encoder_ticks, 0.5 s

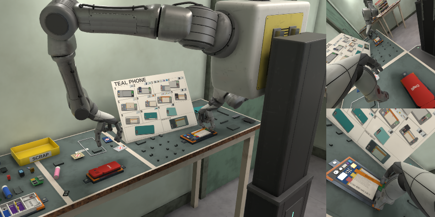R joints 18 54 -76 123 1 -72 88, 401 -214 28, -17 0 -99, 99 -4 -17, 13, tips 16 30 122, 18 71 123, 7 47 80, -11 44 71. L joints 83 64 -146 102 25 24 23, 477 310 97, 0 0 -100, 3 100 0, 63, tips 12 -11 134, 25 -91 135, 6 -90 135, -11 -43 72. Torso joints 898. Base. Camera -518 901 697, 69 -62 -37, -66 -75 2
2253,2657,1183,3448,2057,1234,3053,13,16,30,122,18,71,123,7,47,80,-11,44,71,2990,2771,387,3211,2332,2318,2305,63,12,-11,134,25,-91,135,6,-90,135,-11,-43,72,898,0,0,2048

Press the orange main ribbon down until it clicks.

2248,2652,1183,3436,2050,1242,3053,13,17,29,122,18,71,123,7,47,80,-11,44,71,2990,2770,387,3211,2332,2318,2306,64,12,-11,134,25,-91,135,6,-91,135,-11,-43,72,898,0,0,2048
